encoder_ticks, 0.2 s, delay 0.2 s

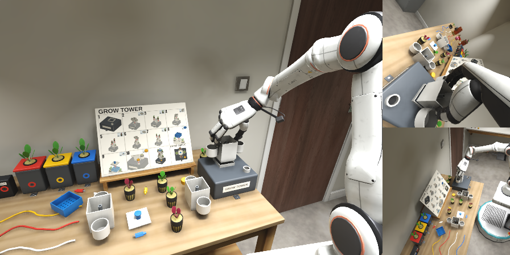R joints 7 17 103 30 72 -159, 632 86 208, 39 6 -92, -16 99 0, 71, tips 22 20 177, 34 112 178, 9 112 178, -15 61 79, -31 59 72. Torso joints 506. Base. Camera -140 394 616, 90 -17 -39, -17 -98 3
2123,2236,3219,2384,2866,240,71,22,20,177,34,112,178,9,112,178,-15,61,79,-31,59,72,506,0,0,2048

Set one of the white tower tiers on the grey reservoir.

2123,2245,3225,2396,2855,231,56,23,45,173,33,98,176,8,98,175,-15,62,79,-30,59,72,506,0,0,2048
